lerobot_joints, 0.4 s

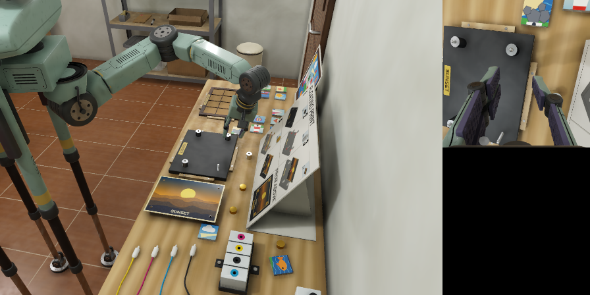R joints -41 107 94 92 76 105 51, 724 22 89, -18 29 -94, 96 -14 -23, 44. Torso joints 617. Base. Camera 589 -902 757, 8 78 -62, 100 -9 1
{"j1.pos": -41.4, "j2.pos": 106.9, "j3.pos": 94.1, "j4.pos": 92.1, "j5.pos": 76.3, "j6.pos": 105.2, "j7.pos": 50.9, "grip.pos": 36, "t1.pos": 617.4, "forward.pos": 0.0, "left.pos": 0.0, "turn_left.pos": 0.0}

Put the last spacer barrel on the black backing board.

{"j1.pos": -42.9, "j2.pos": 103.7, "j3.pos": 89.3, "j4.pos": 93.5, "j5.pos": 81.4, "j6.pos": 100.1, "j7.pos": 88.9, "grip.pos": 36, "t1.pos": 617.4, "forward.pos": 0.0, "left.pos": 0.0, "turn_left.pos": 0.0}
